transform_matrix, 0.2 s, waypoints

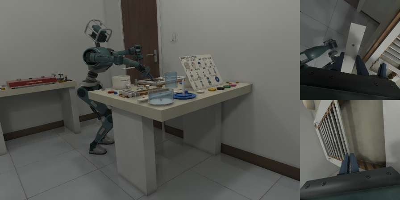R 569 42 791, 56 45 -70, -46 -54 -71, 5. L 400 201 912, 0 0 -100, 91 -42 0, 35. Base. Camera 943 -2128 1055, -18 96 -22, 98 17 -6
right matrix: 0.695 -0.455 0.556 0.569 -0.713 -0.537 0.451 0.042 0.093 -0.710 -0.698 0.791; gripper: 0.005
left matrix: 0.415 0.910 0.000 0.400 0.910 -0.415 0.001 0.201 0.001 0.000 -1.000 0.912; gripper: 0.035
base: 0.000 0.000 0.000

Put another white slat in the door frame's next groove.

right matrix: 0.702 -0.455 0.547 0.570 -0.707 -0.537 0.460 0.045 0.085 -0.710 -0.699 0.789; gripper: 0.000
left matrix: 0.415 0.910 -0.001 0.400 0.910 -0.415 -0.001 0.201 -0.001 0.000 -1.000 0.913; gripper: 0.000
